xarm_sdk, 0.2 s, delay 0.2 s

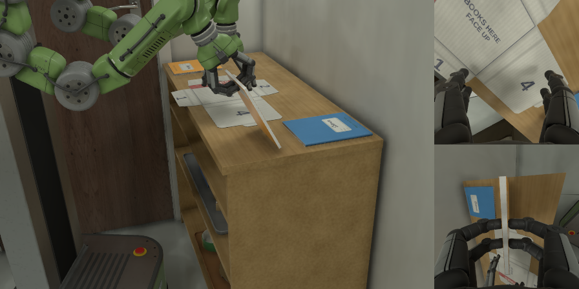R 535 -76 153, 46 18 -87, -80 -33 -50, 4, tips 18 -11 127, 18 9 125, -18 9 125, -18 -11 127. L 478 198 75, 1 0 -100, 95 -31 1, 126, tips 18 74 147, 18 -74 147, -18 -74 147, -18 74 147. Base. Camera 625 -1182 545, -12 89 -44, 99 11 -5
right.set_servo_cartesian([534.9, -75.6, 153.4, -150.2, -0.1, -68.1])
right.set_gripper_position(25)
right.move_thumb(18.3, -10.5, 127.2)
right.move_index(18.4, 9.2, 125.5)
right.move_middle(-18.4, 9.3, 125.4)
right.move_ring(-18.4, -10.7, 126.7)
left.set_servo_cartesian([478.0, 198.0, 74.9, 179.7, 0.0, 72.0])
left.set_gripper_position(850)
left.move_thumb(18.4, 74.2, 146.8)
left.move_index(18.4, -74.0, 146.6)
left.move_middle(-18.4, -74.0, 146.5)
left.move_ring(-18.4, 73.6, 146.5)
base.move(0.0, 0.0, 0.0)

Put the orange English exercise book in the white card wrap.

right.set_servo_cartesian([534.3, -75.3, 179.9, -150.1, -0.1, -68.0])
right.set_gripper_position(0)
right.move_thumb(18.3, -6.6, 124.6)
right.move_index(18.4, 1.4, 120.9)
right.move_middle(-18.4, 1.4, 120.8)
right.move_ring(-18.4, -0.8, 120.3)
left.set_servo_cartesian([477.7, 198.0, 75.1, 179.7, 0.0, 72.0])
left.move_ring(-18.4, 73.2, 146.7)
